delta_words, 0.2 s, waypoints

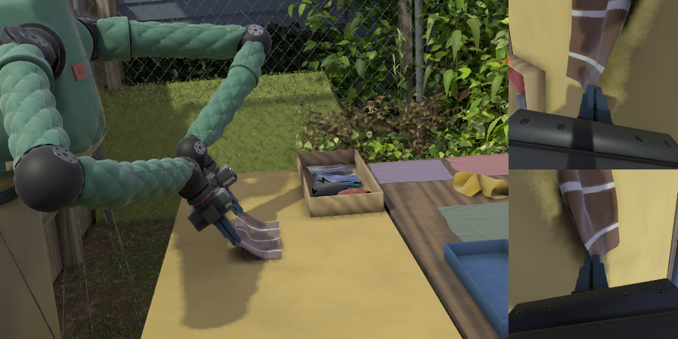R -96 623 1603, 54 84 0, 84 -54 0, 2. L -95 624 1826, 54 84 0, -84 54 1, 2. Base. Camera 679, -2 27 96, 100 8 0

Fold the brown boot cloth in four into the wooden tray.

R left 17 down 19 tipright 4 close 2 L left 18 down 19 away 1 tipright 4 close 1 B500500500
